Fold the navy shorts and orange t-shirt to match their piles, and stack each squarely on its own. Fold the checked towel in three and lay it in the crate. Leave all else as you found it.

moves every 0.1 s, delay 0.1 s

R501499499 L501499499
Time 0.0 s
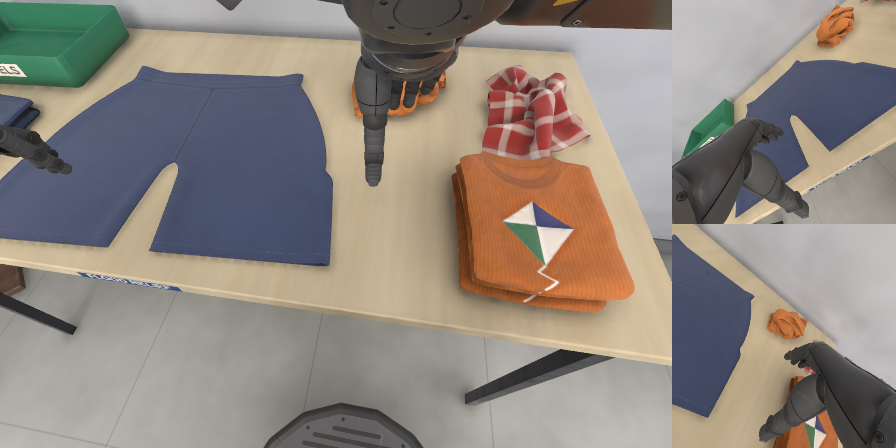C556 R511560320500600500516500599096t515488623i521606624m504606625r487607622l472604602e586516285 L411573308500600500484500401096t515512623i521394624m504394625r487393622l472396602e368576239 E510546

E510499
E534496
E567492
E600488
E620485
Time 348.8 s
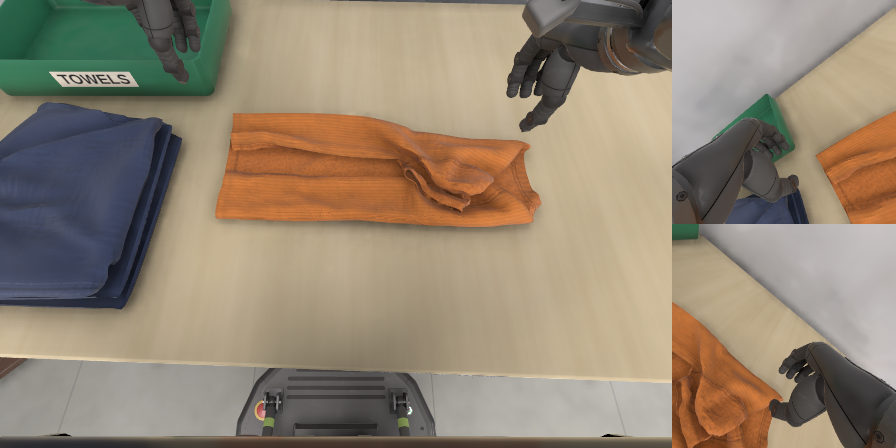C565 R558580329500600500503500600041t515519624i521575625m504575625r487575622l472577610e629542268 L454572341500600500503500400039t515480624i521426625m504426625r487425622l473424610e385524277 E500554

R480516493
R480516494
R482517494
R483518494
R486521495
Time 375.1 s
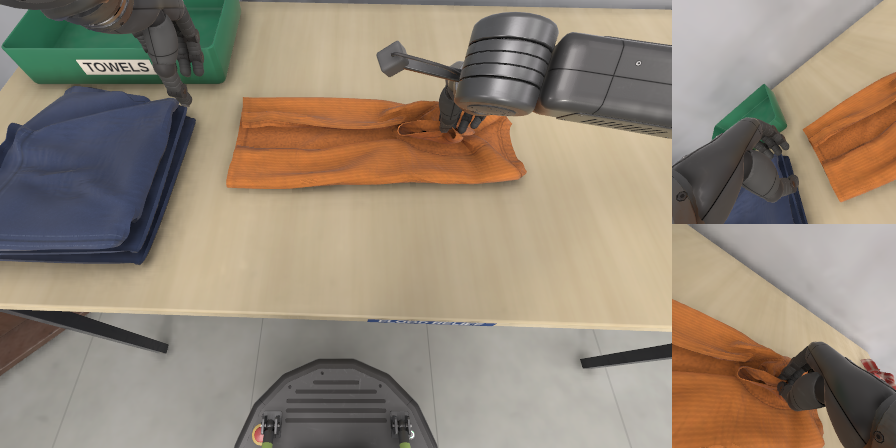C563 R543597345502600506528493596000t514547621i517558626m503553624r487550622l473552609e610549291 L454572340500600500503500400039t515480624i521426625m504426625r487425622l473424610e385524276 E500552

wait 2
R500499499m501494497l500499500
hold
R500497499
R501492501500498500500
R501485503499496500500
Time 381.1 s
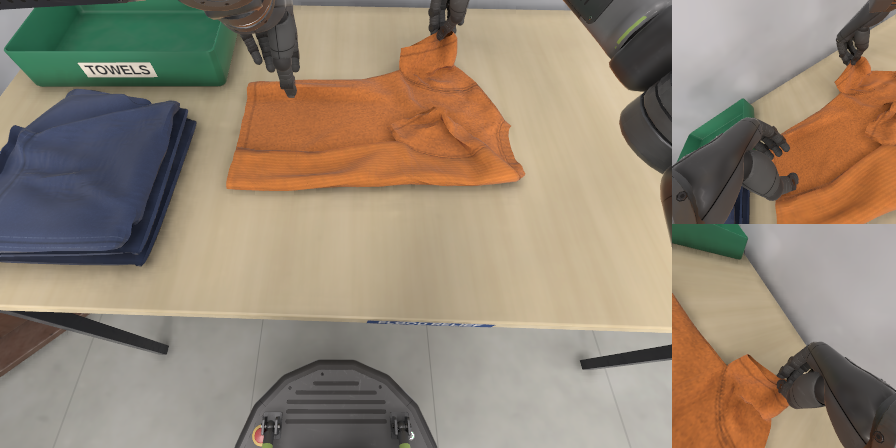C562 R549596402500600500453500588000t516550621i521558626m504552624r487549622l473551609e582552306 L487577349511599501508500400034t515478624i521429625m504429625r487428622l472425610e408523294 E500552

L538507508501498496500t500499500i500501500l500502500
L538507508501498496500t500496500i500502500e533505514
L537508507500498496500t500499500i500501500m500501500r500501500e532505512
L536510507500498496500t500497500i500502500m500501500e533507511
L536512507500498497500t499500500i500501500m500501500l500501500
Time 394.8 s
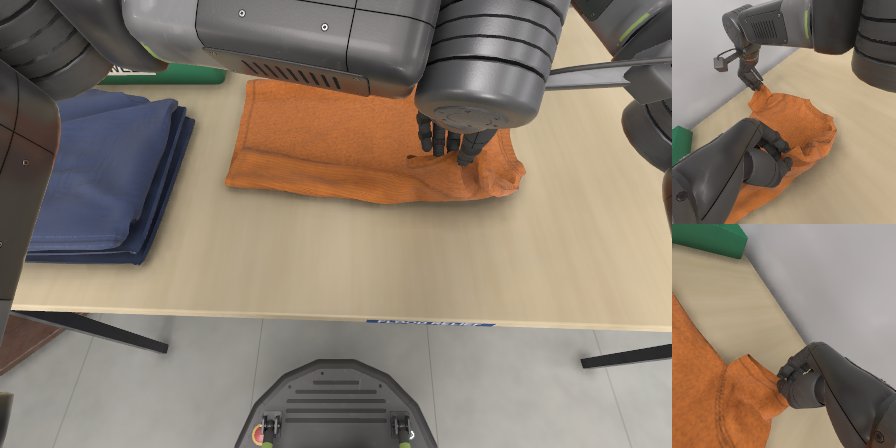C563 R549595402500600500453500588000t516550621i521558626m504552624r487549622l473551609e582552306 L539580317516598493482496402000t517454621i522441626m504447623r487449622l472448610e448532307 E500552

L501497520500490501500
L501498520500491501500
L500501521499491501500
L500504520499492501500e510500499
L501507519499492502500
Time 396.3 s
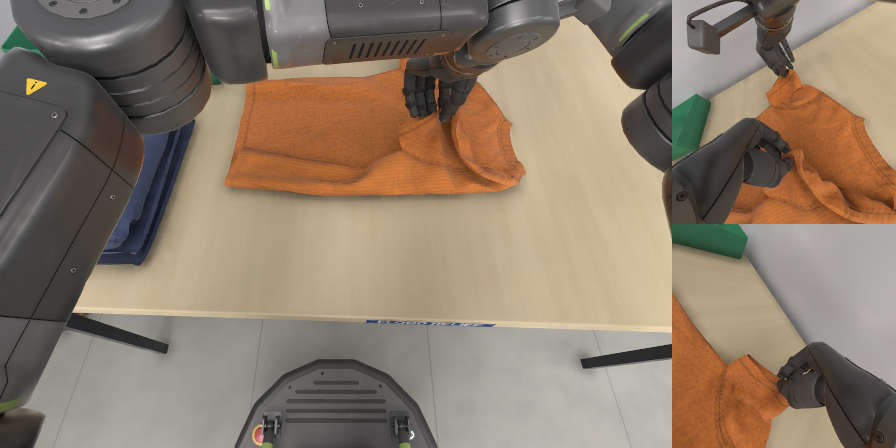C563 R549595401500600500453500588000t516550621i521558626m504552624r487549622l473551609e582552306 L541594347511599490523488403000t517454621i522441626m504447623r487449622l472448610e465541306 E500552

L500515505499495501500
L500511503499496501500
L500507502
L500503500500499500500
hold
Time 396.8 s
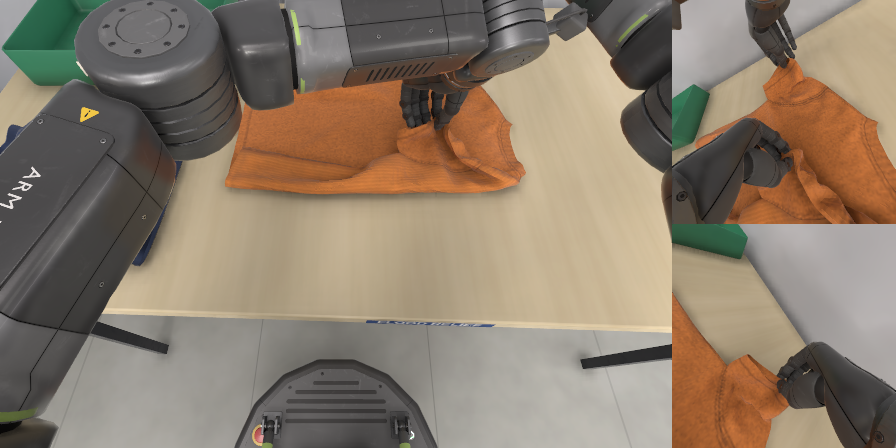C563 R549596402500600500453500588000t516550621i521558626m504552624r487549622l473551609e582552306 L542600350510599489529486405000t517454621i522441626m504447623r487449622l472448610e468546305 E500552

hold
hold
L499502501
L500505503
L501505504t501485493i498516494m501503499r500499500l500498500
L500503505t499500500i498507497m500498501r500494500l500495500
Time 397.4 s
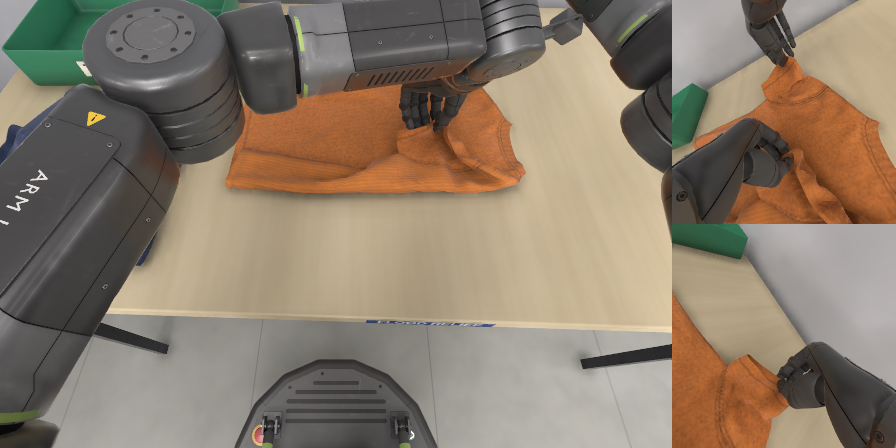C563 R549596402500600500453500588000t516550621i521558626m504552624r487549622l473551609e582552306 L542602351511599489530486405000t517454621i522441626m504447623r487449622l472448610e469547305 E500552

L500501506t498515503i499496499m500489502r500488500l500489500
L500500507t498512503i499501499m500494502r500493500l500493500
L501499507t499517503i500494500m500490501r500492500l500492500
L500498508t500506501i500498500m500498500r500497500l500497500
L500498508t500507500i500493500m500493500r500492500l500493500
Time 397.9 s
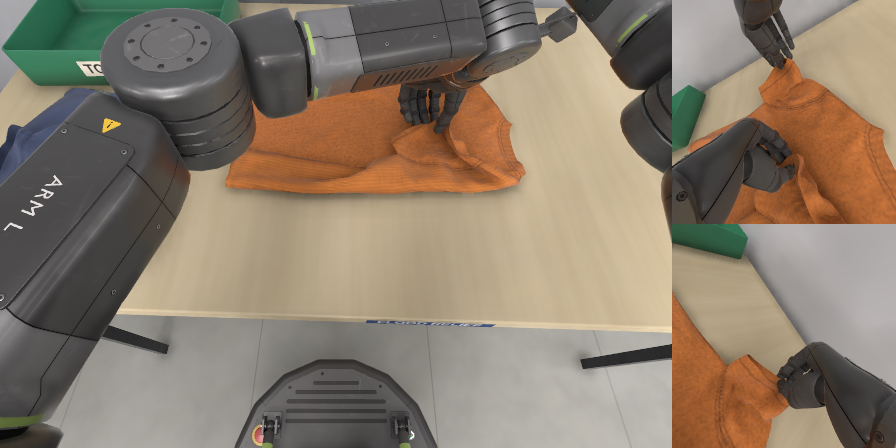C563 R549596402500600500453500588000t516550621i521558626m504552624r487549622l473551609e582552306 L543603355511599489530486405012t515467624i521440625m504439626r487440622l472438610e471548305 E500552

L501497507t500500499i500499500m500499500r500498500l500498500
L501496506501501499500t500505500i500494500m500494500r500494500l500493500
L500494505502502499500t500501500i500498500m500499500r500499500l500498499
L499492503502503498500t500506500i500494500m500495500r500495500l500494499
L499491501502504498500t500504500
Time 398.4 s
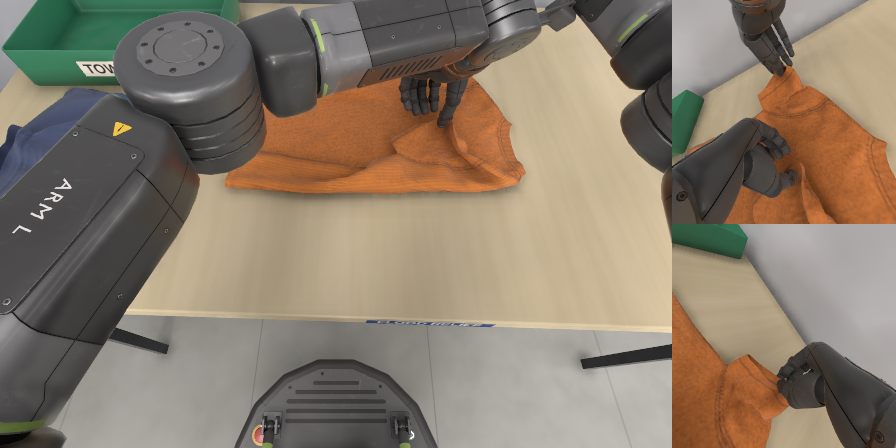C563 R549596402500600500453500588000t516550621i521558626m504552624r487549622l473551609e582552306 L543602359511599490528487405026t515473624i521433625m504432625r487432622l472430610e473548304 E500552

L498490500503504498500i500497500
L498490499503504499500r500498500
L498490499502503499500m500499500
L498490499502503499500
L498490499502503499500
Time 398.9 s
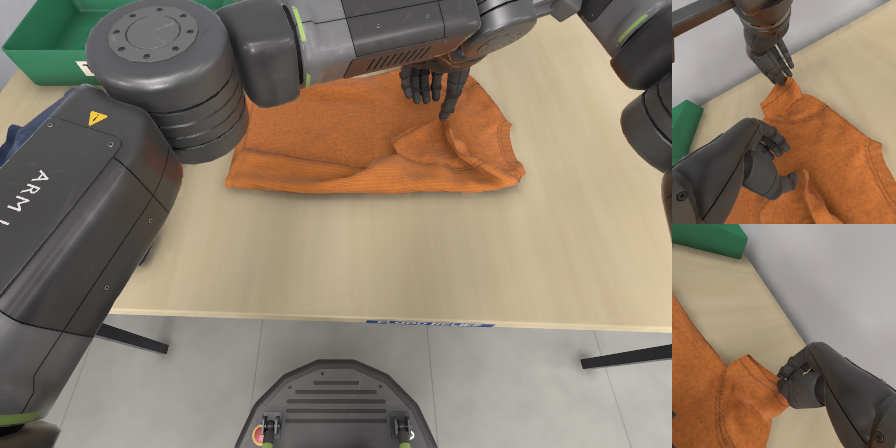C563 R549596402500600500453500588000t516550621i521558626m504552624r487549622l473551609e582552306 L543598360513599493521490403033t515477624i521429625m504429625r487429622l472427609e469547305 E500552

L498490500502502499500
L498490499501502499500
L498490499501502499500
L499493498501502499500
L499497499
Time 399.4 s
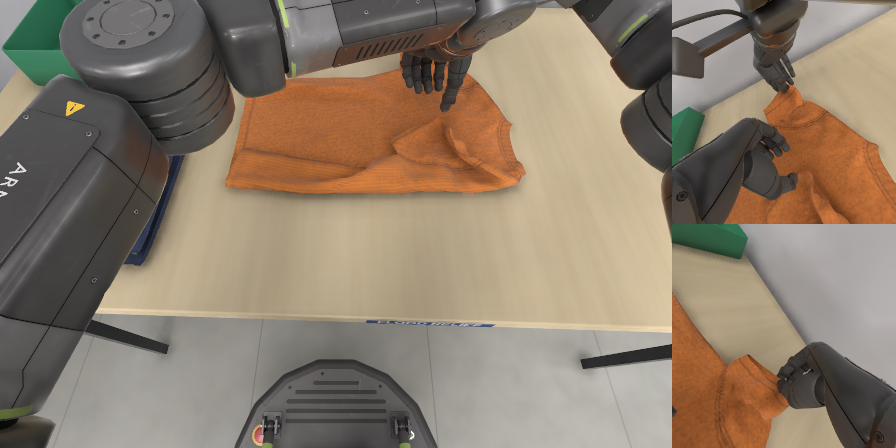C563 R549596402500600500453500588000t516550621i521558626m504552624r487549622l473551609e582552306 L543593360514599495517493402033t515477624i521429625m504429626r487428622l472427609e466545306 E500552

hold
hold
L492497496e493497502
L483495494501501500500e481494504
L473492492502503500500e468493506
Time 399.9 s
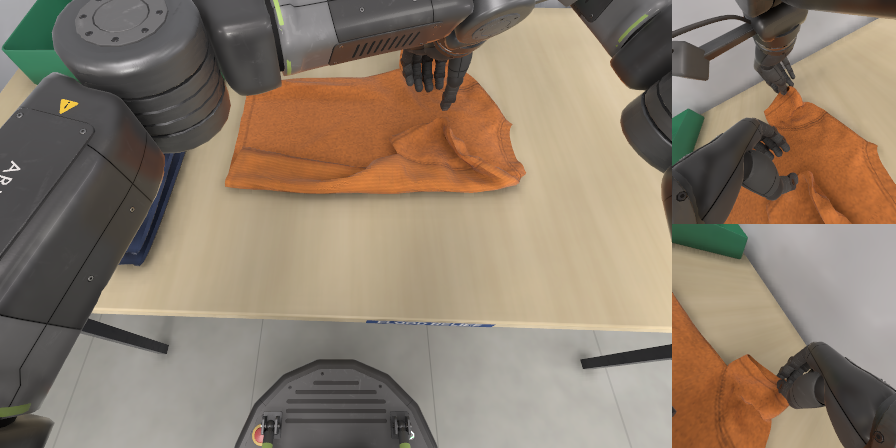C563 R549596402500600500453500588000t516550621i521558626m504552624r487549622l473551609e582552306 L542593359515599496516493402033t515477624i521429625m504429626r487428622l472427609e464544306 E500552

L467491490502504500500
L464491489501504500500
L464490489501504500500
L464491488502504500500
L465491488502504501500e461493496
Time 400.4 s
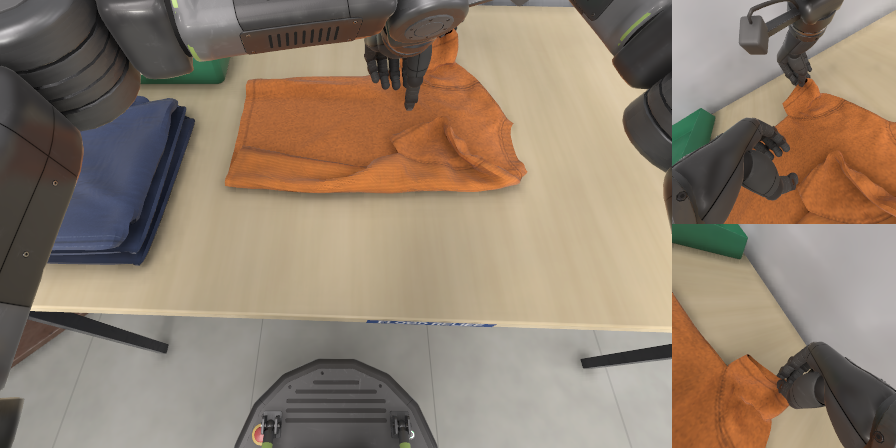C563 R549595401500600500453500588000t516550621i521558626m504552624r487549622l473551609e582552305 L524588354515599499509497400033t515477624i521429625m504429626r487428622l472427609e440540308 E500552

L468492490501503501500
L472492491501503500500
L479495493
L485495495501502500500
L492497497
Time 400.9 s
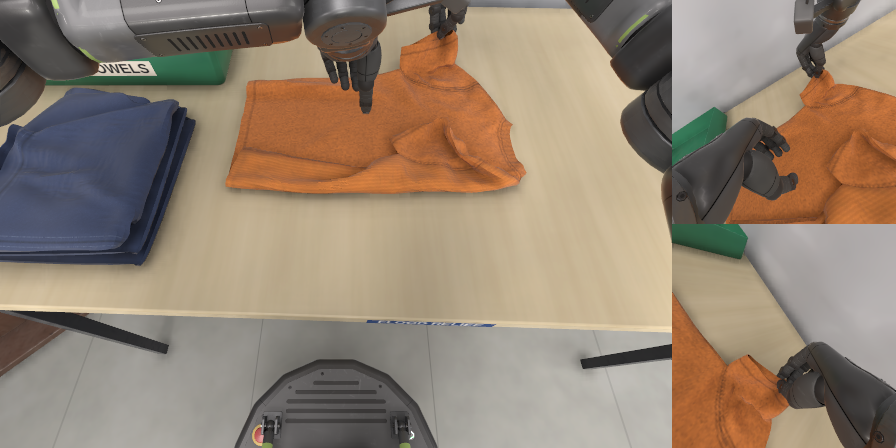C563 R550596402500600500453500588000t516550621i521558626m504552624r487549622l473551609e582552306 L511585350514599501504500400033t515477624i521429625m504429626r487428622l472427609e427539306 E500552

hold
hold
hold
hold
L504499498501503500500
L509499496503506500500
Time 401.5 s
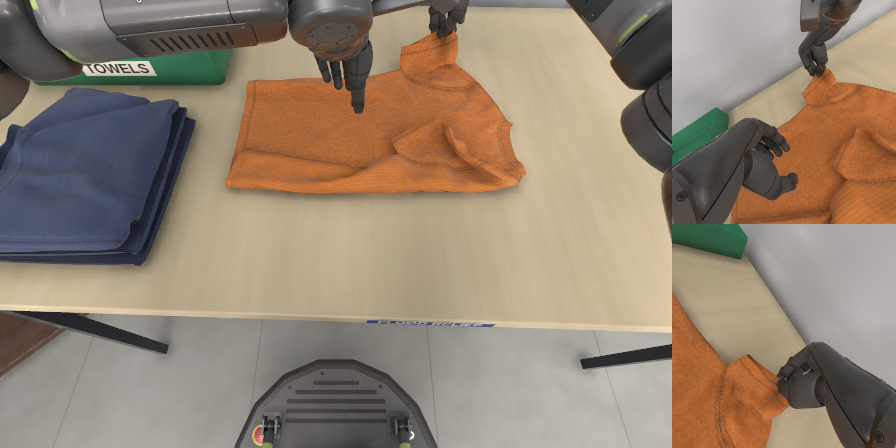C563 R549596402500600500453500588000t516550621i521558626m504552624r487549622l473551609e582552306 L509585350514599501503500400033t515477624i521429625m504429626r487428622l472427609e425539305 E500552

L515500494505510500500
L519500493506513500500
L522501492506515499500
L522502492506514499500e506503502
L523503493507514499500e508503502
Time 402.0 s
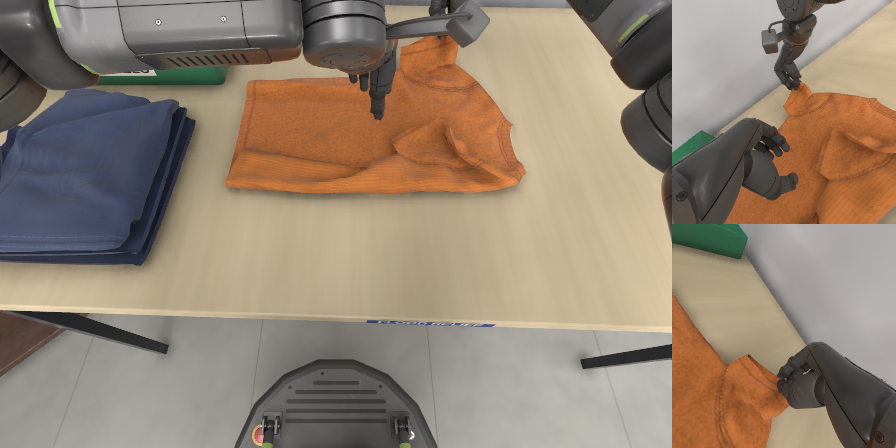C563 R549596402500600500453500588000t516550621i521558626m504552624r487549622l473551609e582552306 L518585347515599507482510402033t515477624i521429625m504429626r487428622l472427609e427540306 E500552

L523503493507514499500
L524504493506515499500
L524506493506515499500
L524506494507514499500
L524507494507514499500
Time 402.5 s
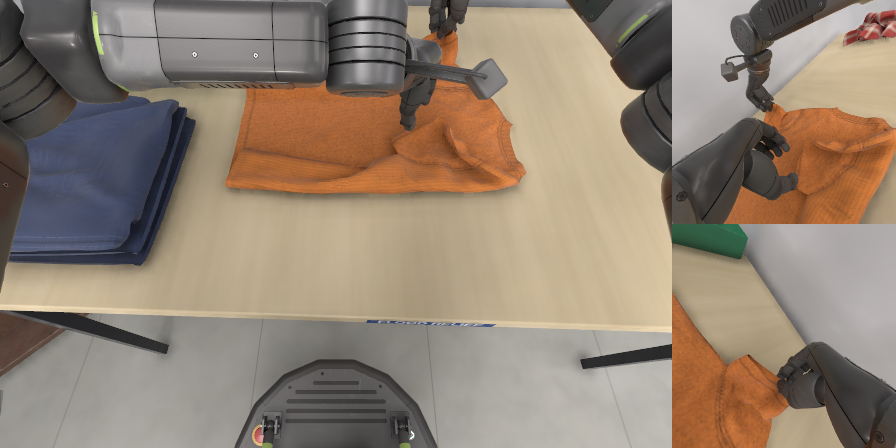C563 R549596402500600500453500588000t516550621i521558626m504552624r487549622l473551609e582552306 L531588345519597514457521412033t515477624i521429625m504429626r487428622l472427609e432543307 E500552

L525510494506512499500e513507502
L524512495504509500500e516507502
L521516495502505500500e517512502
L517521496e516516502
L514520498
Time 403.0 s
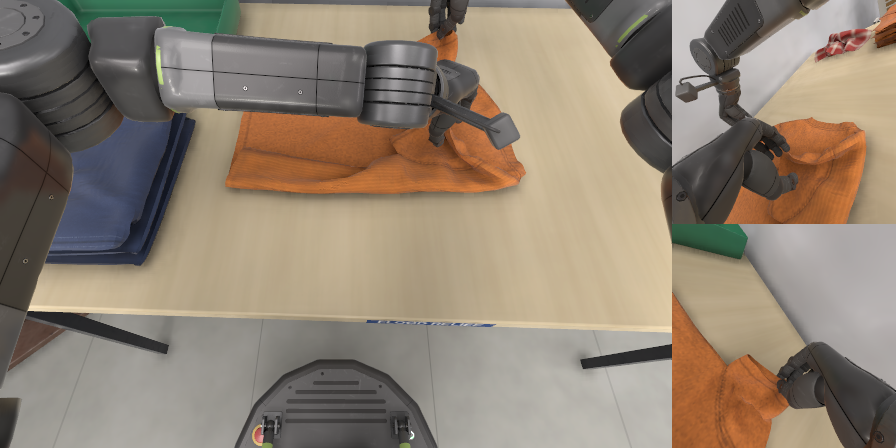C563 R549596402500600500453500588000t516550621i521558626m504552624r487549622l473551609e582552306 L544596342521596518443527422033t515477624i521429625m504429626r487428622l472427609e439547308 E500552

L513516498
L511510499
L508506500
L504501501
hold
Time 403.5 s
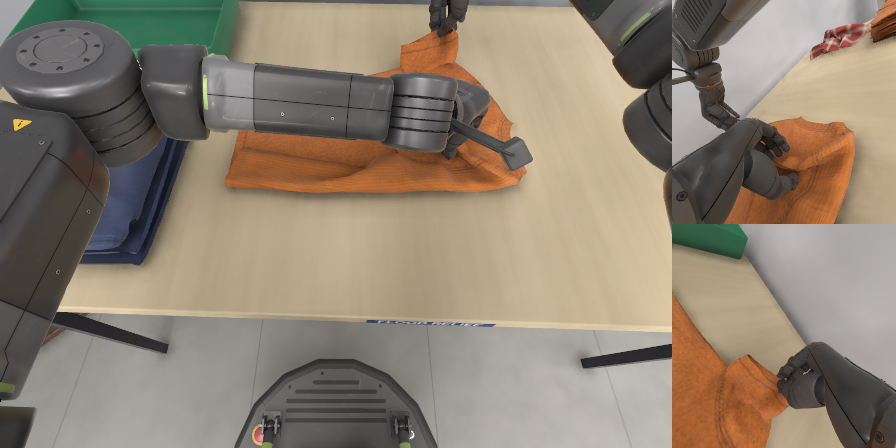C563 R549595401500600500453500588000t516550621i521558626m504552624r487549622l473551609e582552306 L550602342522596518444527422033t515477624i521429625m504429626r487428622l472427609e446553309 E500552

L499499500
hold
hold
L501499500
L503499501
L506499502
